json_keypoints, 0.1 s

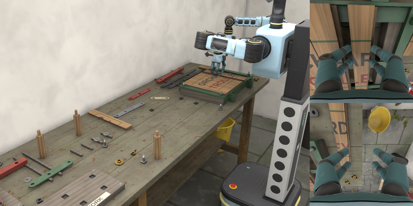R 479 -364 946, 1 1 -100, 1 -100 -1, 54, tips 19 -35 131, 19 35 131, -19 36 131, -19 -35 131. L 405 -95 888, 0 -7 -100, 0 -100 7, 40, tips 19 27 130, 19 -29 131, -19 -29 131, -19 28 130. Base. Camera -458 1694 1593, 55 -72 -42, -80 -60 -1
{"right": {"points": [477.9, -364.9, 1065.7, 478.4, -327.4, 945.9, 479.1, -401.2, 945.5], "thumb": [18.8, -35.2, 131.2], "index": [18.6, 34.9, 130.8], "middle": [-18.6, 35.5, 130.8], "ring": [-18.6, -34.6, 130.5]}, "left": {"points": [405.2, -85.9, 1008.1, 405.0, -124.8, 890.6, 404.8, -64.7, 886.2], "thumb": [18.6, 27.4, 130.3], "index": [18.6, -29.0, 130.9], "middle": [-18.6, -28.9, 130.8], "ring": [-18.6, 27.5, 130.4]}, "base": [0.0, 0.0, 0.000]}

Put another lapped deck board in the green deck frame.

{"right": {"points": [478.1, -365.1, 1065.5, 478.5, -327.5, 945.8, 479.2, -401.3, 945.3], "thumb": [18.8, -35.0, 131.2], "index": [18.6, 34.9, 130.7], "middle": [-18.6, 35.2, 130.8], "ring": [-18.6, -34.9, 130.5]}, "left": {"points": [405.2, -85.9, 1008.2, 404.9, -126.1, 890.8, 404.7, -63.2, 886.2], "thumb": [18.6, 29.0, 130.2], "index": [18.6, -30.3, 130.7], "middle": [-18.6, -30.2, 130.7], "ring": [-18.6, 29.0, 130.2]}, "base": [0.0, -0.1, 0.000]}
